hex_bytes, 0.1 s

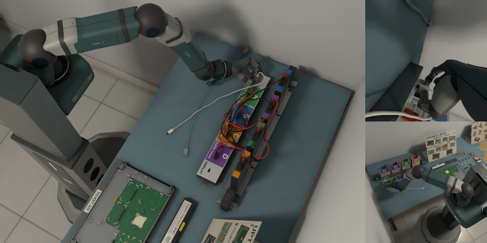R 199 1378 864, 80 43 -42, 49 -6 87, 1, tips 17 35 106, 21 56 108, 7 45 63. Base. Camera 1431, -7 89 45, 100 7 0

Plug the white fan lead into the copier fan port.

7E88027F4800800800FFF800800800800800800800800800800800800
